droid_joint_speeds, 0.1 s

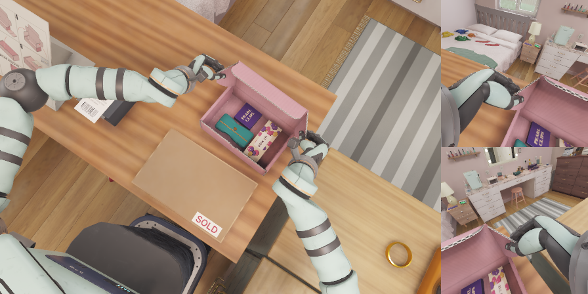R joints 54 67 -41 112 60 -85 161, 596 -257 172, 59 51 -63, 53 -83 -19, 0, tips 13 34 104, 17 44 105, 4 46 105. L joints 88 40 -76 87 60 -64 156, 648 4 170, 34 -70 -63, -81 -55 18, 0, tips 14 -34 104, 20 -44 105, 4 -45 104. Torso joints 260. Base. Camera 274 -161 976, 23 9 -97, 45 -89 2

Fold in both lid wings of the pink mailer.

[-0.51, -1.00, 0.67, 0.21, -0.36, -1.65, 0.63, 1.00, 0.000, 0.000, 0.000, 0.000, 0.000, 0.000, 0.000, 0.000, 0.000, -0.39, -0.38, 0.44, 0.27, -0.38, -1.31, 0.90, 1.00, 0.000, 0.000, 0.000, 0.006, -0.012, 0.002, 0.000, 0.000, 0.000, 0.003, 0.000, 0.000, 0.00]
